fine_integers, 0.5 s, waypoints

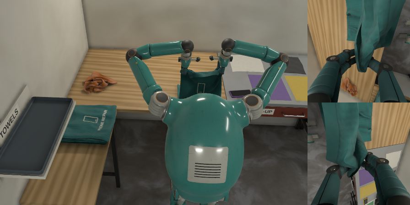R 431 -118 1079, 36 0 -93, 93 0 36, 0, tips 0 -9 146, 12 5 147, -12 5 147. L 441 96 1062, 38 0 -92, -92 -1 -38, 3, tips 0 11 146, 12 -9 147, -12 -8 147. Base. Camera -1113 204 2074, 77 4 -63, 5 -100 0
43077,-11831,107874,20145,20201,3808,0,0,-906,14641,1152,491,14672,-1151,460,14704,44148,9643,106212,-20120,20020,-4052,258,0,1119,14580,1152,-865,14674,-1152,-832,14734,0,0,0

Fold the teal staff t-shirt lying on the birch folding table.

43077,-11832,107881,20145,20204,3805,0,0,1922,12978,1151,-1533,13560,-1151,-1719,13503,44150,9643,106217,-20122,20026,-4045,0,0,-1430,13143,1151,1270,13612,-1152,1398,13634,1,0,0
